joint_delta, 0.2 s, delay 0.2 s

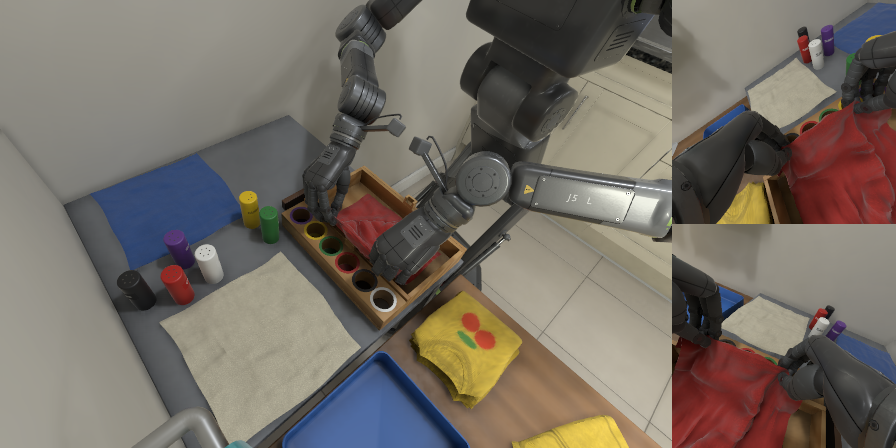R joints 42 14 -64 87 20 -55 62, 501 69 85, 1 35 -94, 98 18 8, 0, tips 14 50 121, 23 57 125, 4 58 125, -13 52 122, -28 54 109. L joints 57 52 -81 106 36 -57 75, 475 204 94, -5 -18 -98, -99 -10 7, 0, tips 18 -49 121, 20 -60 127, 4 -51 124, -12 -48 122, -27 -51 109. Torso joints 397. Base. Camera 755 425 608, -37 -50 -78, -86 50 8

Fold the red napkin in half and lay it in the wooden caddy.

R495506501517496491505500t504520488i497482492m501491496r500500500l500500500 L496506501514494494507501t501478488i500524490m501505498r500500500l500500500 B500500500
